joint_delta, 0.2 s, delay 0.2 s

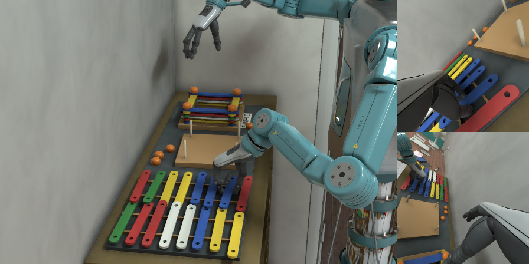R joints 81 50 -59 96 87 -74 -7, 524 -211 282, 1 0 -100, 65 76 0, 96, tips 15 -12 123, 21 106 124, 4 106 125. L joints 22 42 -45 123 13 -80 51, 416 199 32, 0 5 -100, -100 5 1, 9, tips 15 -30 124, 15 -64 125, 6 -44 73. Torso joints 388. Base. Camera 317 1619 834, 11 -91 -41, -99 -12 -1

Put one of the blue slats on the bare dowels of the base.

R500500500499500500499500 L521491505513515467494491t501485495i502515495m500500496 B500500500
